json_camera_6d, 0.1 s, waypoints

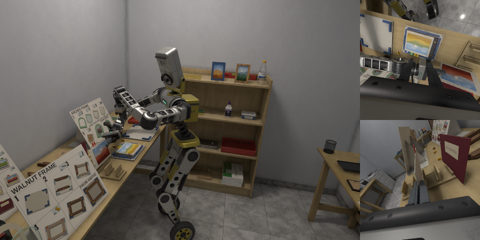R -470 160 1606, -13 55 -82, -94 18 27, 3. L -363 0 1630, -1 82 58, -21 56 -80, 36. Base. Camera 846, 6 -94 -34
{"right": {"position": [-0.470, 0.160, 1.606], "rotation": [-0.302, -0.813, -0.497, -0.944, 0.184, 0.273], "gripper": 0.003}, "left": {"position": [-0.363, 0.000, 1.630], "rotation": [0.978, 0.126, -0.165, -0.207, 0.563, -0.800], "gripper": 0.036}, "base": [0.000, 0.000, 0.000]}

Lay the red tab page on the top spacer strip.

{"right": {"position": [-0.465, 0.150, 1.632], "rotation": [-0.370, -0.796, -0.478, -0.923, 0.257, 0.287], "gripper": 0.000}, "left": {"position": [-0.363, 0.000, 1.630], "rotation": [0.981, 0.116, -0.152, -0.191, 0.566, -0.802], "gripper": 0.036}, "base": [0.000, 0.000, 0.000]}
